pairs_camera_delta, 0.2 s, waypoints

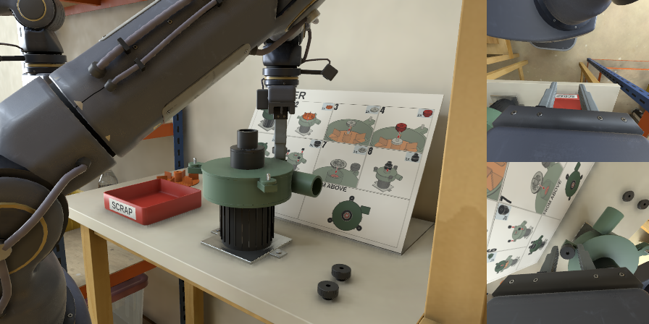R 70 -24 744, 0 98 22, -7 22 -97, 37. L -342 -37 703, 0 97 23, -72 -16 67, 42. Base. Camera 304, 0 -97 -23

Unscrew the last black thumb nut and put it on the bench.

R: position x=+1 y=+0 z=+0 rotation rx=-0.2 ry=+27.8 rz=+6.4 | L: position x=+0 y=+0 z=+0 | base forward=+0 left=+0 turn_left=+0.0
